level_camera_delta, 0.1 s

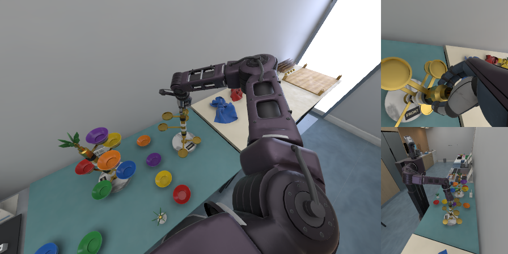R -45 452 500, -4 98 -21, 16 22 96, 27, tips 12 19 104, 20 57 105, 5 59 105, -8 36 47, -18 35 42. Base. Head -36 49. Camera 759, 0 76 65, 100 0 0

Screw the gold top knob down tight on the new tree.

R500500500500500500506t500496500i500504500m500504500r500499501l500500500 B500500500 E500500
